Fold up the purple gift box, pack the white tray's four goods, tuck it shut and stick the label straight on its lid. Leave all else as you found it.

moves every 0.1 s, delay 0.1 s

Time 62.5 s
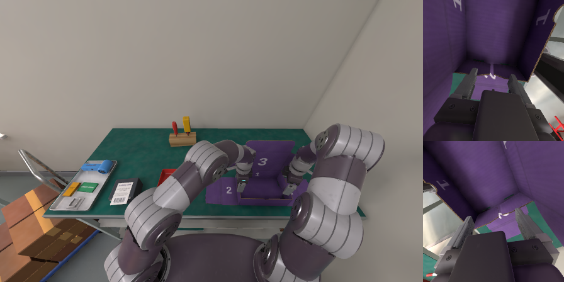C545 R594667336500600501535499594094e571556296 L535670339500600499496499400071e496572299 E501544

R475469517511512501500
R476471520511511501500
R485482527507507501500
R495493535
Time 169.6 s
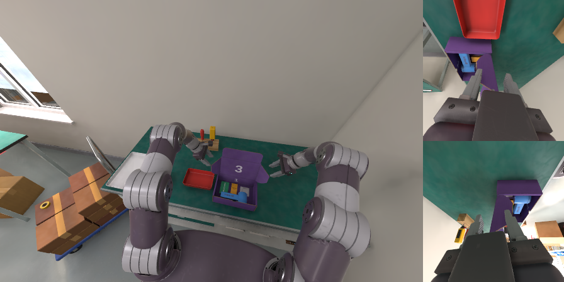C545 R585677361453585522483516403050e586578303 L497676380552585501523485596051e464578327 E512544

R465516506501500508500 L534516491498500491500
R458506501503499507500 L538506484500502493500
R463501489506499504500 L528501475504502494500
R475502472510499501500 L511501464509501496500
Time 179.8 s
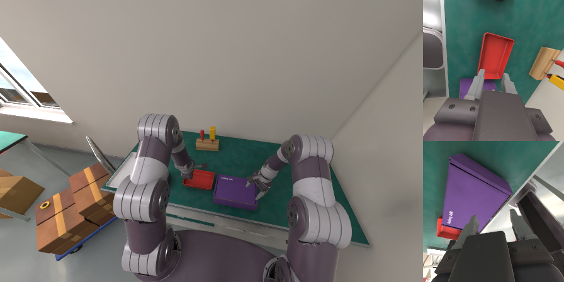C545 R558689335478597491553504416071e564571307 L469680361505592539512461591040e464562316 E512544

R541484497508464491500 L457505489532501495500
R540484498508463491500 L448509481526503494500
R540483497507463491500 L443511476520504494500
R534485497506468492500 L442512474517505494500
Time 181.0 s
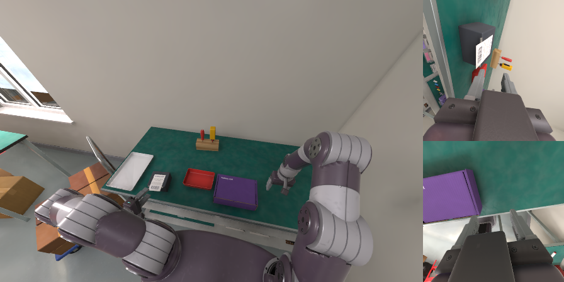C545 R584678334500600500598500482071e572562298 L407693338534527590502404528040e390609284 E512544

L501498500
hold
hold
hold
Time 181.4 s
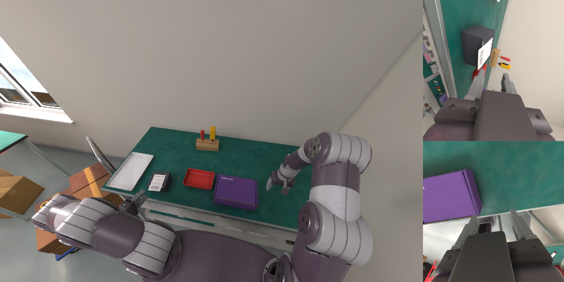C545 R584679334500600500598500482071e571562298 L405694337535526590502404526040e389611283 E512544

L505524509501500500492
L510545519
L513540525500499500500
L511519526
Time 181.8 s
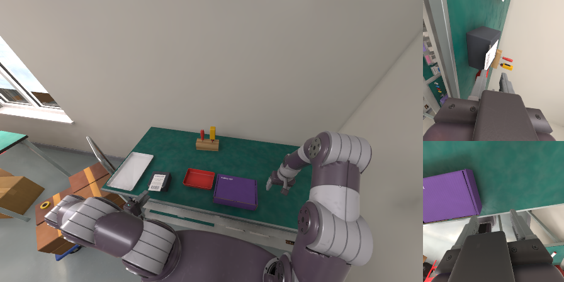C545 R584678334500600500598500482071e571562299 L406703341535524590502403525032e390621287 E512544

L509505519
L506500510
L503498504
L501499502
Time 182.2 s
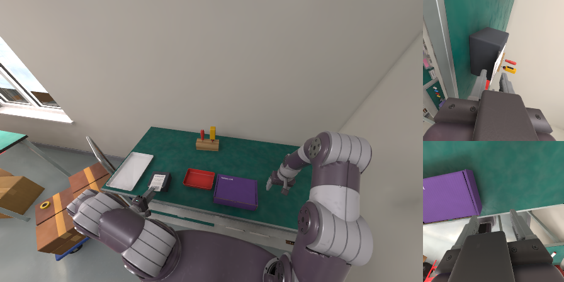C545 R584679334500600500598500482071e571562298 L410708349534525590502403526032e393626294 E512544

hold
L501499500
hold
hold
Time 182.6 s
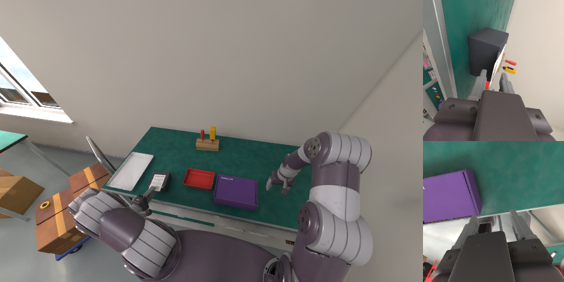C545 R584678334500600500598500482071e571562298 L410708350534525591502403526032e394626295 E512544

L501498499
L500497499
hold
hold
hold
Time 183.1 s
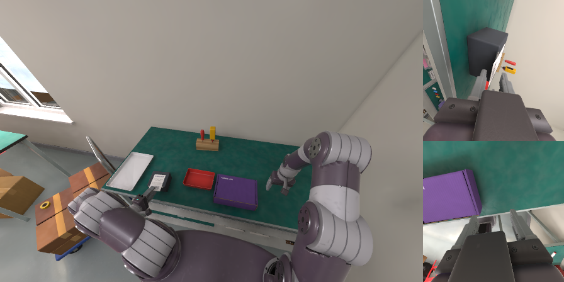C545 R584678334500600500598500482071e571562298 L410708350534525591502403526032e394625295 E512544

L501498499500500500468
hold
hold
L501499498
L500497496
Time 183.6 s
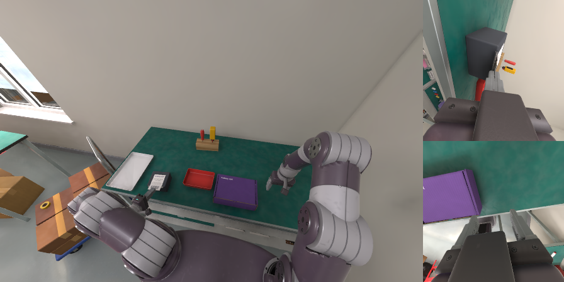C545 R584679334500600500598500482071e571562298 L410707350534525591502403526000e394625295 E512544

L499490494
L498480490
L497471488
L495466484
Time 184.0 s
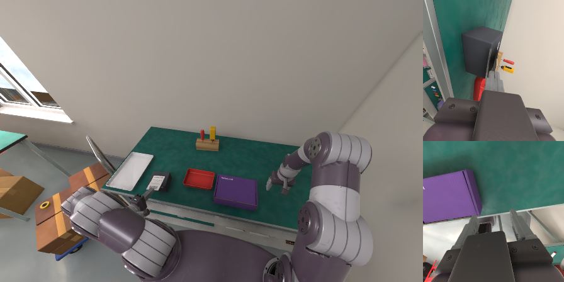C545 R584678334500600500598500482071e571562298 L409702347534525591502404526000e393621293 E512544

L493463480
L494464471
L498469460
L515479465501502500500
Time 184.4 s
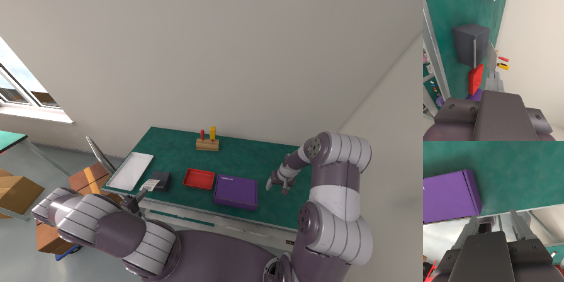C545 R584679334500600500598500482071e571562298 L407687337533526591502404527000e391606285 E512544

L541489484500502500500
L559495503500503500500
L566498512499503500500
L565499517
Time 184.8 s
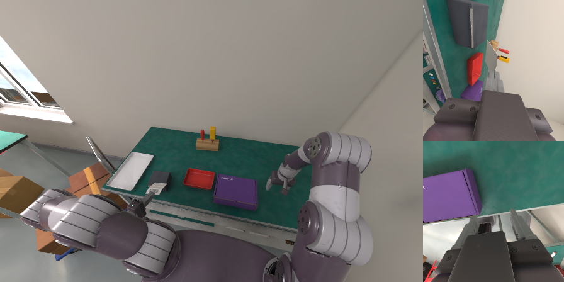C545 R584678334500600500598500482071e571562299 L424683333536526590503404527000e393601282 E512544

L562499521499502500500
L560499525499502500500
L558499528500502500500
L559500529500502500500
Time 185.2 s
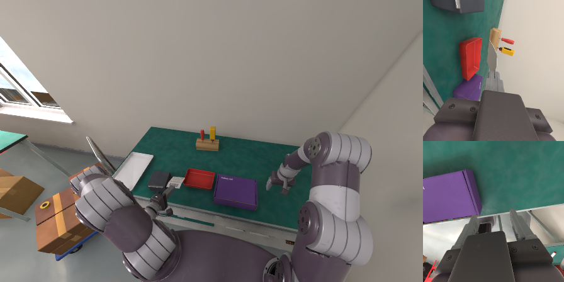C545 R584678334500600500598500482071e571562298 L449683343538528588503404528000e406603303 E512544

L559500528500502501500
L561499522500502501500
L564498512500501500500
L565499501500501500500
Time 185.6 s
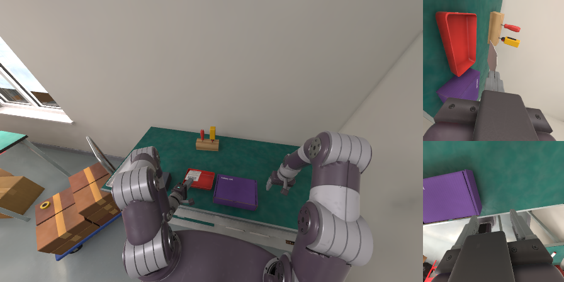C545 R583679334500600500598500482071e571562298 L473683353541529587505404529000e439604326 E512544

L566499492500501500500
L565500488
L565500487500501500500
L564499487
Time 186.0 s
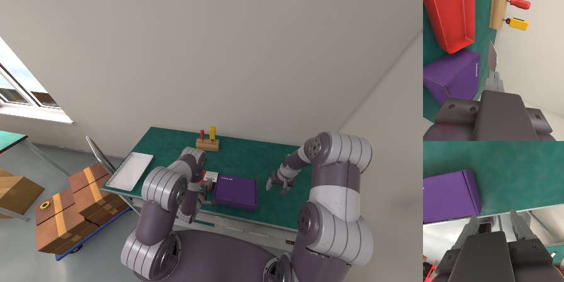C545 R583679334500600500598500482071e570562298 L500684351541529586505405530000e482604325 E512544

L565499487
L562502486e555495454
L558505485500501500500e544499460
L543505487
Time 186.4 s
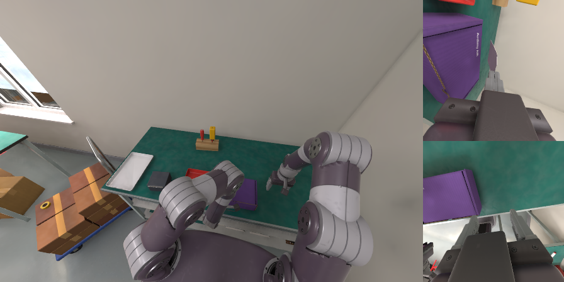C545 R583678334500600500598500482071e570562298 L527685346542529586505405530000e511601306 E512544

L521503493499501500500
L505501498
L499499500
hold
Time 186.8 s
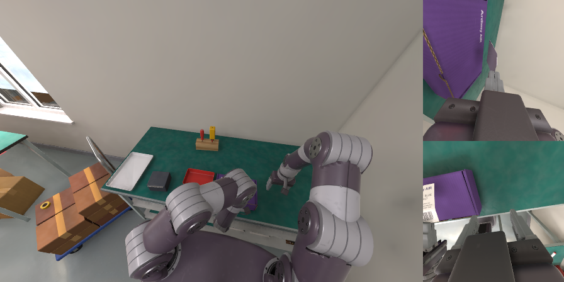C545 R583678334500600500598500482071e570562298 L535686344543530585506405530000e519601298 E512544

hold
hold
hold
hold
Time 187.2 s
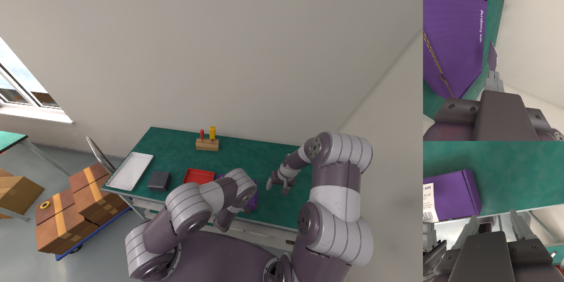C545 R583678334500600500598500482071e570562298 L535686344543530585506405531000e519601298 E512544

L497499499
hold
hold
hold
L497503499
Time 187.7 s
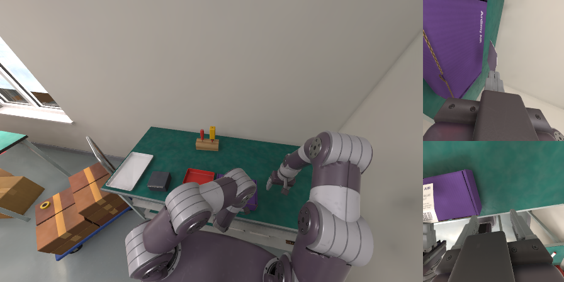C545 R583678334500600500598500482071e570562298 L535685344543530585506405531000e519601298 E512544

L496508498
L497511498
L498513499
L498516498
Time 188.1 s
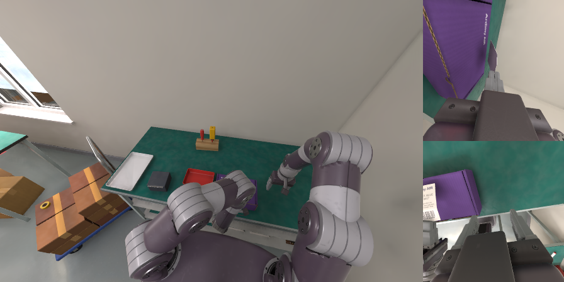C545 R583678334500600500598500482071e570562298 L534689343543530585506405530000e519604298 E512544

L498518496
L498518494
L498517494
L497516494
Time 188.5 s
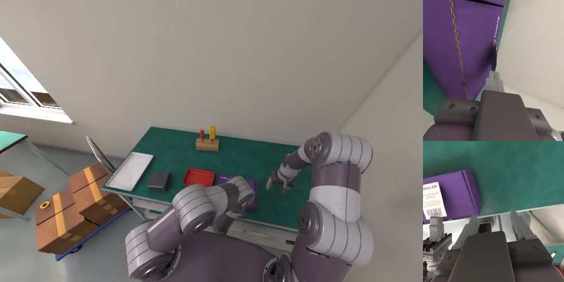C545 R583678334500600500598500482071e570562298 L534697342543530585506405530000e520612298 E512544

L497514495
L498509496
L499504498
hold
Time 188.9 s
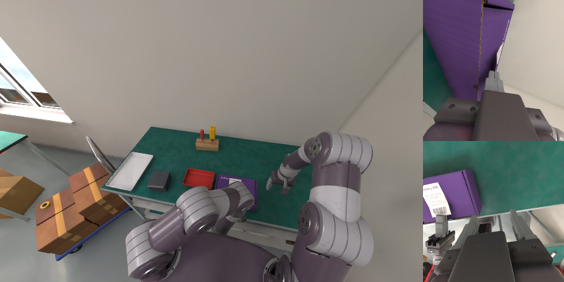C545 R583678334500600500598500482071e570562298 L534702341543530585506405530000e521618296 E512544

hold
R499499499500500500460 L499499499500501500510
R499499499500500500460 L499500499500501500508
R499499499500500500464
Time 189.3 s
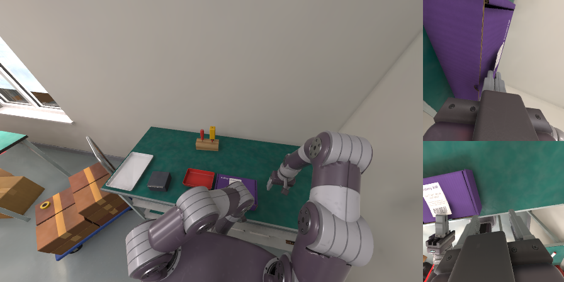C545 R583678334500600500598500482051e570562298 L534702341543530585506405530010e520618297 E512544

L499499499
L499498498
L497497494
L494496489
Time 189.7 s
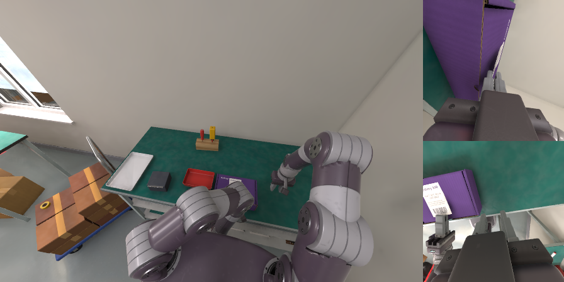C545 R583678334500600500598500482030e570562298 L534702340543530585506405531007e520618297 E512544

L493494487
L490492489
L474488498
L456484509
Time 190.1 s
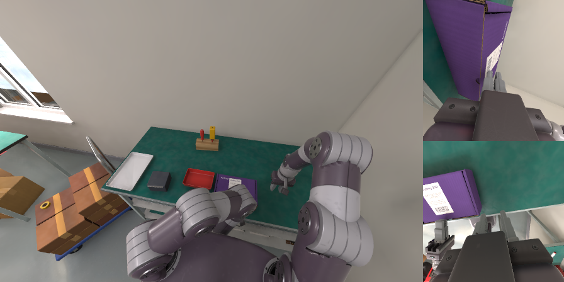C545 R583678334500600500598500482030e570562298 L530700336543530585506405531007e521617293 E512544

L446483517
R495500502 L445484520
R478505513 L446485522
R460512524 L446486522
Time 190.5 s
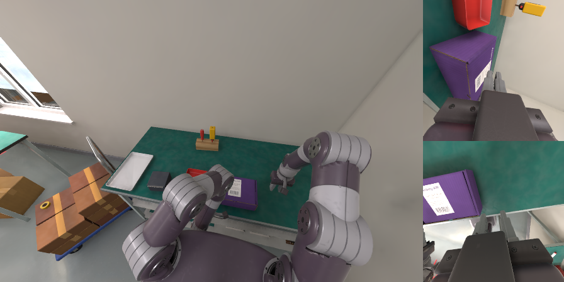C545 R582679335500600500598500482030e570562298 L509693343543531585507405531007e505614311 E512544

R450515530 L445487523
R448515531 L446487523
R447515531 L446486523
R448515531 L450487521
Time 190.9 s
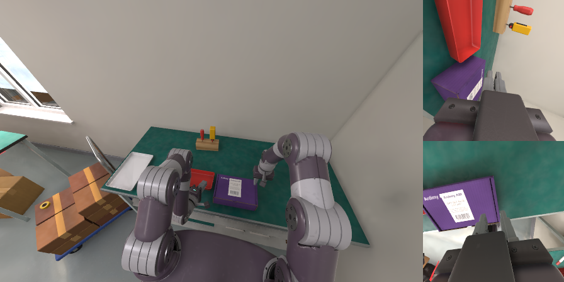C545 R562685347501600499598499482030e560569306 L487688352543530585506405530007e469609329 E512544

R449516530 L469491513
R452519529501500501500 L489496504
R465532523 L500498500500499500500
R478543514
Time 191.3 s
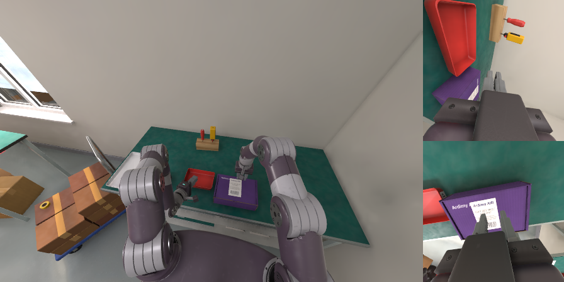C545 R543693360501600499598499482030e548580314 L476685357544530585506405530007e447603329 E512544

R489536506
R496520502
R500509500
R501505498
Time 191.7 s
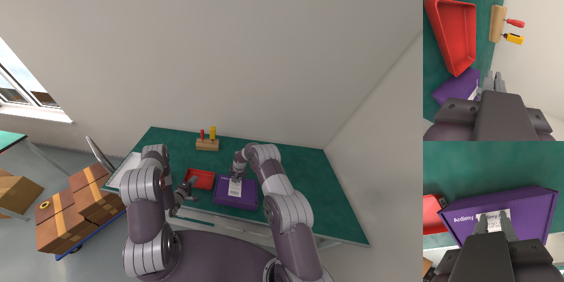C545 R538706362500600499598500482030e543593319 L476685357543530585506405530007e447603329 E512544

R501502499
hold
hold
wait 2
L502499499
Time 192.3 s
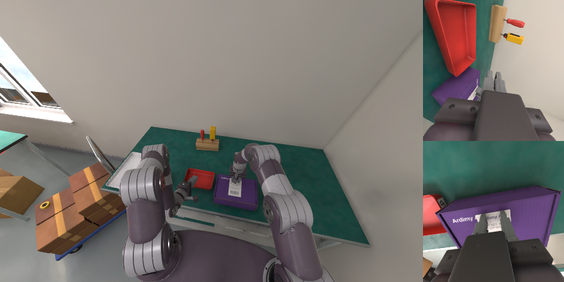C545 R538707362500600500598500482030e543594319 L476685357543530585506405530007e447604329 E512544

hold
hold
hold
R499497490
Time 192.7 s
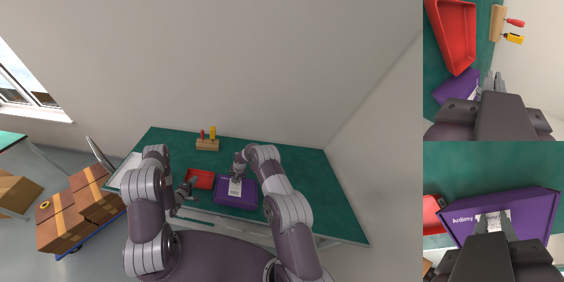C545 R538707362500600500598500482030e543594319 L477685357543530585506405530007e448604329 E512544

R498495482 L501500500
R497499481
R498505486
R499506491
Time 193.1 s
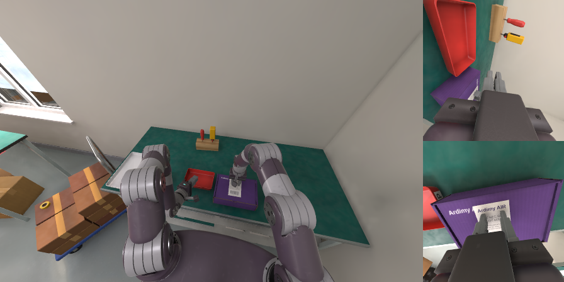C545 R537706357500600500598500482030e542591318 L477685357543530585506405530007e448604329 E512544

R500503494
R499499488
R497496480
R497498480 L500498498
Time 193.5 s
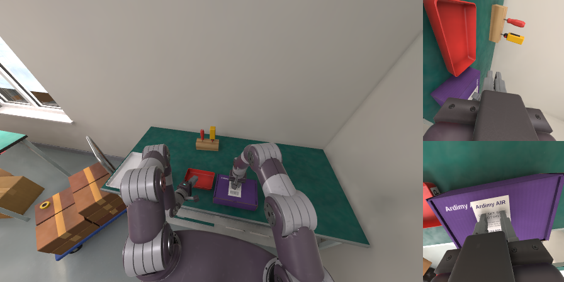C545 R537707353500600500598500482030e542590317 L477685357543530585506405530007e448604329 E512544

R497504485
R499506492
R500503495
R499499488
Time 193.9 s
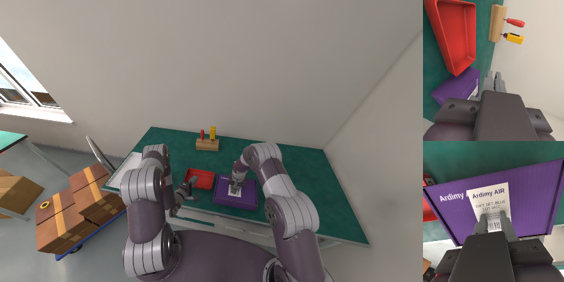C545 R536707349500600501598500482030e541588316 L477685357543530585506405530007e448604329 E512544

R497496480
R497499481
R498504485
R499506492e498502505 Le499500500
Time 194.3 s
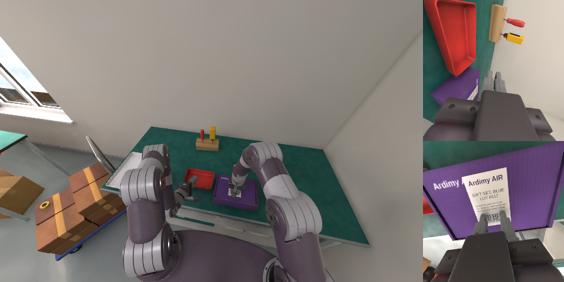C545 R535707343500600500598500482030e540585314 L477685357543530585506405530007e448604329 E512544

hold
hold
hold
hold
R500489496499500501540 L501499499500500500540
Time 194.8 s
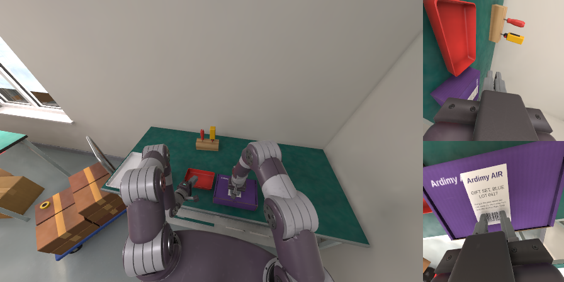C545 R534707342500600501598500482031e539585315 L477685357543530585506405530007e448604329 E512544

R504476496 L501499499500500500540
R521470496 L500499499500500500540
R541474492 L500499498500500500523
R552477491
